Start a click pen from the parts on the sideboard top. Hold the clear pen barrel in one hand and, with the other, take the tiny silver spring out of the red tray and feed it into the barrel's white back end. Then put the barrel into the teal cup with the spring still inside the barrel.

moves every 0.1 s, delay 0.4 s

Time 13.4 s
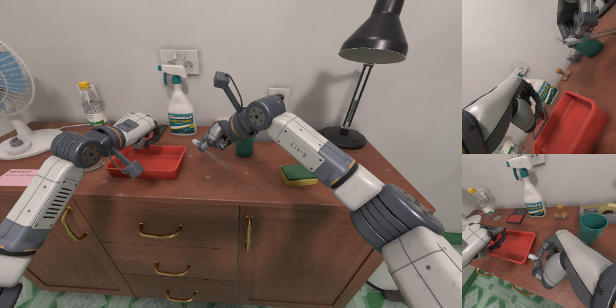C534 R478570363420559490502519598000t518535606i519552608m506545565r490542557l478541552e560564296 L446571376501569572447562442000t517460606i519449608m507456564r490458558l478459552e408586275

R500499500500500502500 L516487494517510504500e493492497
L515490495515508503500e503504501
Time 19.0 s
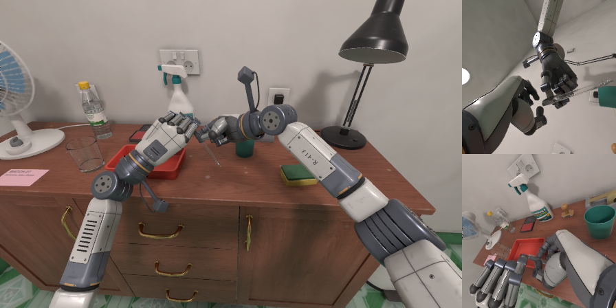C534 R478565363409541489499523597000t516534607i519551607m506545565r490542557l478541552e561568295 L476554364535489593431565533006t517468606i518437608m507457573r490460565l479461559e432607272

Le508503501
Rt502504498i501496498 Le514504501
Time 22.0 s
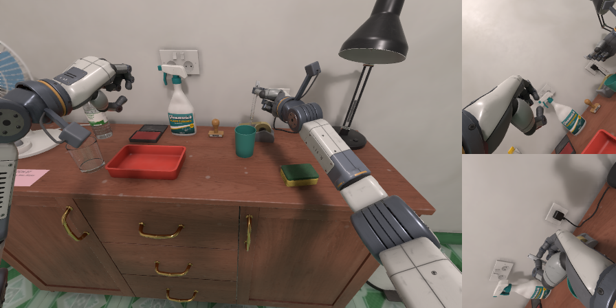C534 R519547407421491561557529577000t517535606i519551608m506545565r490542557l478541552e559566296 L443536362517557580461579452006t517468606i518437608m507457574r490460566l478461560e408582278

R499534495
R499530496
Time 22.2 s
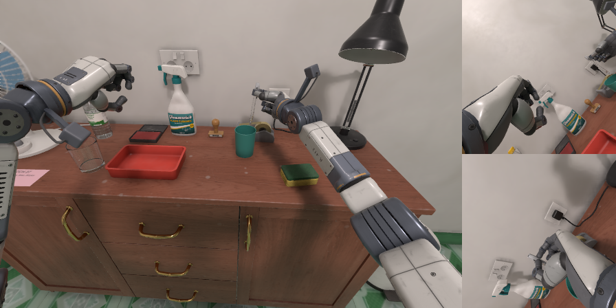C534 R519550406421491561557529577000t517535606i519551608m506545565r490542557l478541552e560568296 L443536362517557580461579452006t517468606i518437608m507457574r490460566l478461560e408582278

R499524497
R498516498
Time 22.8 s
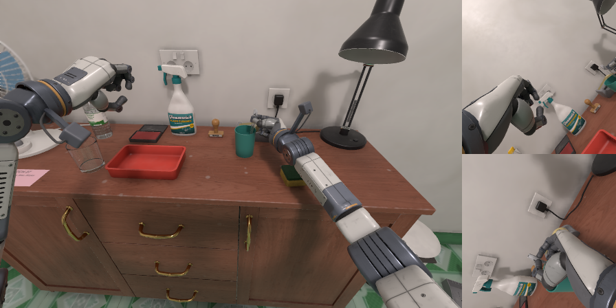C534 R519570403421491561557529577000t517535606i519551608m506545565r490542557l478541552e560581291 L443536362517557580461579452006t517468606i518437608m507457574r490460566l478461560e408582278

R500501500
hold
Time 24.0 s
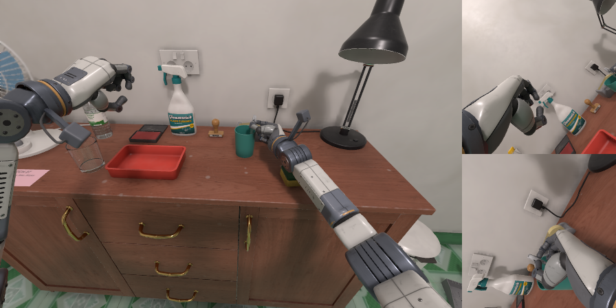C534 R518573403421491561557529577002t517532607i519553608m506545565r490542557l478541552e560582290 L443536362517557580461579452006t517468606i518437608m507457574r490460566l478461560e408582278

Rr500500503l500500503
Rm500500504r500500502
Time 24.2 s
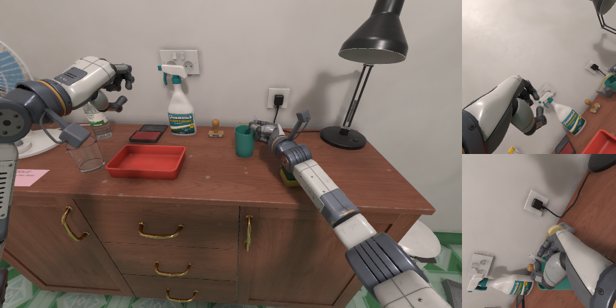C534 R518573403421491561557529577009t517528607i518559608m506545565r490542558l478541552e560582290 L443536362517557580461579452006t517468606i518437608m507457574r490460566l478461560e408582278

Rr500500502l501500502
Rl501500502
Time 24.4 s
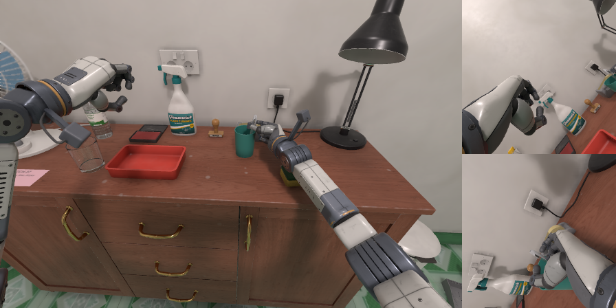C534 R518573403421491561557529577019t516523606i517569608m506544568r490541560l479539555e560582290 L443536362517557580461579452006t517468606i518437608m507457574r490460566l478461560e408582278

Rm500500501r500500502
R501500499
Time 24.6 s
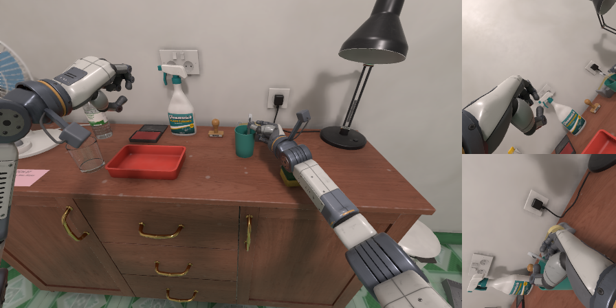C534 R518573403421491561557529577017t517524607i517569607m506544573r490541563l478539557e560582290 L443536362517557580461579452006t517468606i518437608m507457574r490460566l478461560e408582278

R506496495499500498500
R512492491497500496500
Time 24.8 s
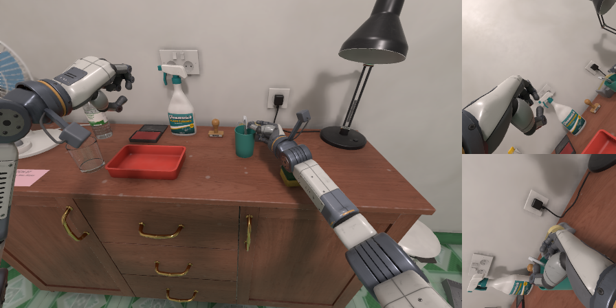C534 R518573403421491561557529577017t517524607i517569607m506544574r490541565l479539558e560582290 L443536362517557580461579452006t517468606i518437608m507457574r490460566l478461560e408582278

R518484487494500493500
R521478484492500490500
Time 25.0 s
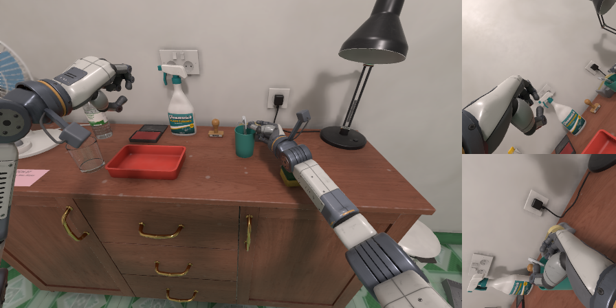C534 R518573403421491561557529577017t517525607i517569607m506544574r490541566l479539560e560582290 L443536362517557580461579452006t517468606i518437608m507457574r490460566l478461560e408582278

R519474484491500488500
R516475487490500487500
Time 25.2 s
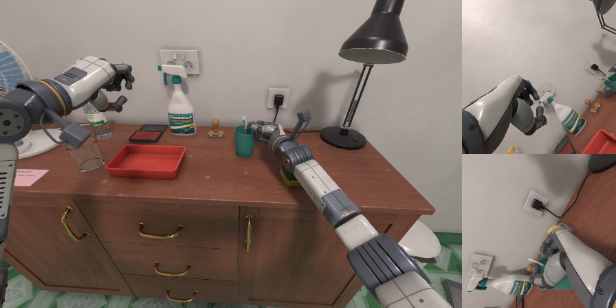C534 R519573402421493561557529577017t517525607i517569607m506544574r490541566l479539560e562583290 L443536362517557580461579452006t517468606i518437608m507457574r490460566l478461560e408582278

R513476490490499487500
R513476490490499487500
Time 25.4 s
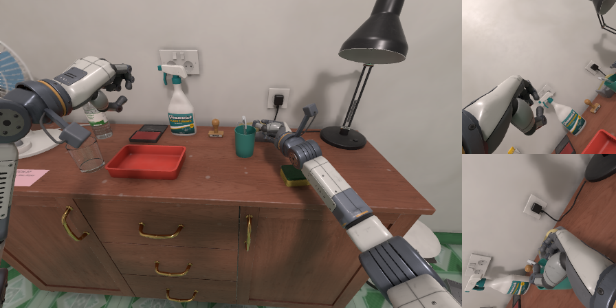C534 R524568398421502562560529575017t517525607i517569607m506544574r490541566l479539560e570580288 L443536362517557580461579452006t517468606i518437608m507457574r490460566l478461560e408582278

R512478490491500488500
R511480491492500489500
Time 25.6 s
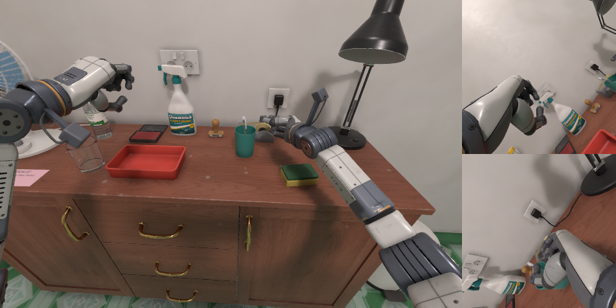C534 R528565395422510562562529573017t517525607i517569607m506544574r490541566l479539560e573577288 L443536362517557580461579452006t517468606i518437608m507457574r490460566l478461560e408582278

R510483493493500491500
R507488495495500494500
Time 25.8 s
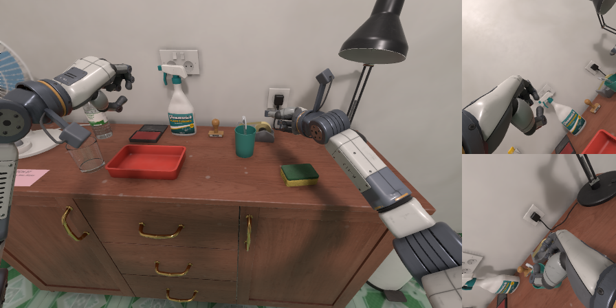C534 R531559392424526560565528571017t517525607i517569607m506544574r490541566l479539560e576568290 L443536362517557580461579452006t517468606i518437608m507457574r490460566l478461560e408582278

R503494498497500497500
hold
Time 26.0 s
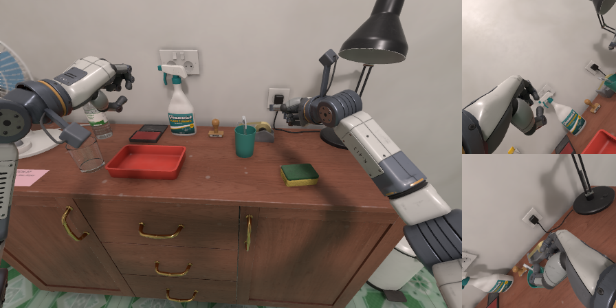C534 R534554390427536558567527569017t517525607i517569607m506544574r490541566l479539560e577562290 L443536362517557580461579452006t517468606i518437608m507457574r490460566l478461560e408582278

hold
hold
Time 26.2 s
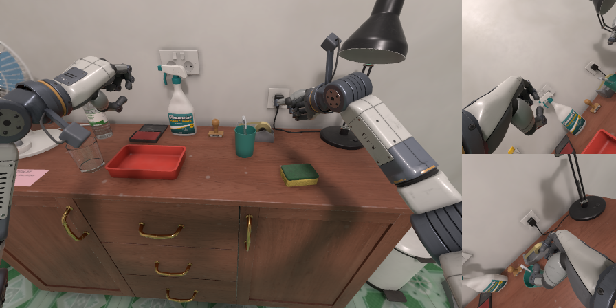C534 R536551389429543556569526567017t517525607i517569607m506544574r490541566l479539560e577559291 L443536362517557580461579452006t517468606i518437608m507457574r490460566l478461560e408582278

hold
hold
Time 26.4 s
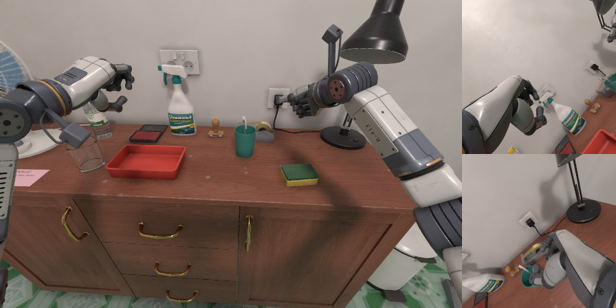C534 R537550388430546555570526567017t517525607i517569607m506544574r490541566l479539560e577558291 L443536362517557580461579452006t517468606i518437608m507457574r490460566l478461560e408582278

hold
hold
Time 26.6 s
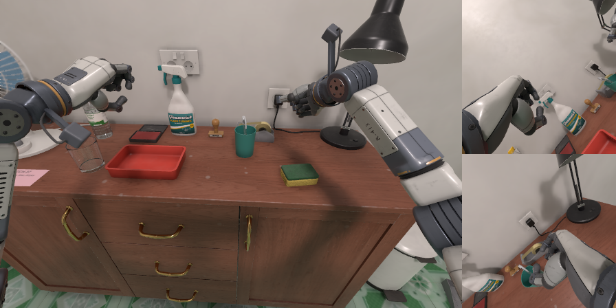C534 R537550388430545555569526567017t517525607i517569607m506544574r490541566l479539560e577558291 L443536362517557580461579452006t517468606i518437608m507457574r490460566l478461560e408582278

hold
hold
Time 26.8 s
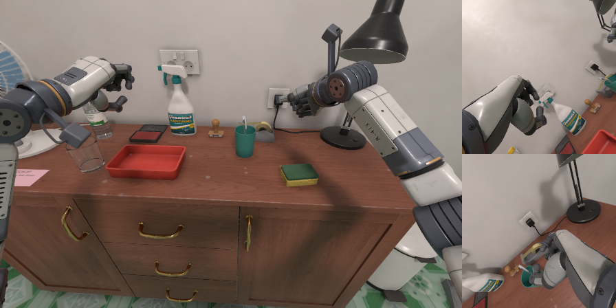C534 R537550388430545555569526567017t517525607i517569607m506544574r490541566l479539560e577558291 L443536362517557580461579452006t517468606i518437608m507457574r490460566l478461560e408582278

hold
hold
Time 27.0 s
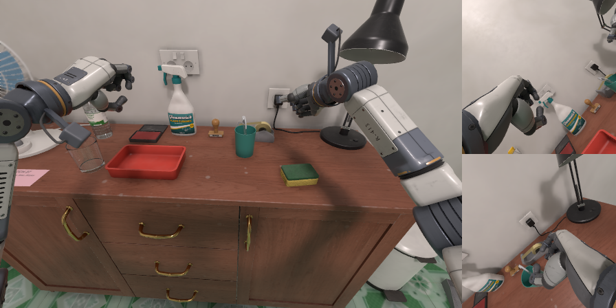C534 R537550388430545555569526567017t517525607i517569607m506544574r490541566l479539560e577558291 L443536362517557580461579452006t517468606i518437608m507457574r490460566l478461560e408582278

hold
hold
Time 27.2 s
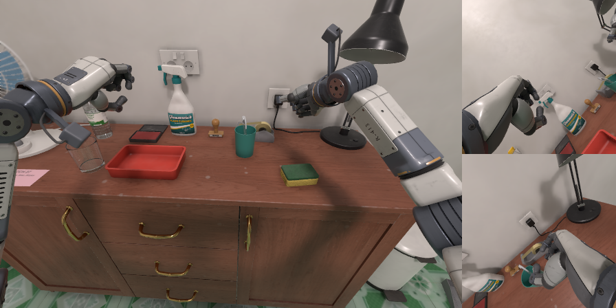C534 R537550388430545555569526567017t517525607i517569607m506544574r490541566l479539560e577558291 L443536362517557580461579452006t517468606i518437608m507457574r490460566l478461560e408582278

done
